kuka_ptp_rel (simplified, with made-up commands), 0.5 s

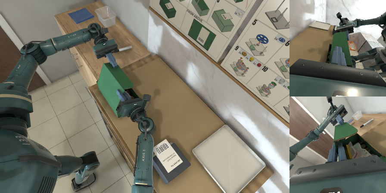R joints 65 6 -71 74 -44 41 -46, 451 213 168, -20 98 -8, 88 14 -46, 6. L joints 59 72 -54 73 -26 85 -85, 476 352 197, 13 -95 -27, -99 -14 -1, 0. Torso joints 357. Base. Camera 365 -211 815, 23 47 -85, 91 -41 2

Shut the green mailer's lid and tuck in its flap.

R: PTP_REL {A1 0.96, A2 -3.56, A3 -0.53, A4 -9.89, A5 4.90, A6 5.63, A7 7.79}
R: GRIP(0.0)
L: PTP_REL {A1 -2.19, A2 -8.68, A3 -0.24, A4 -13.47, A5 1.44, A6 9.68, A7 -8.30}
